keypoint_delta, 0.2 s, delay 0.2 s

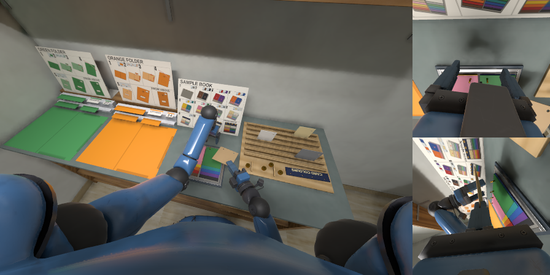R 114 619 286, -36 24 90, -2 96 -26, 1. L 17 668 474, 1 100 8, 91 2 -41, 94. Base. Camera 731, 0 81 58, 100 0 0

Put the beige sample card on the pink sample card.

R427518555450502471449493471 L500500500 B500500500
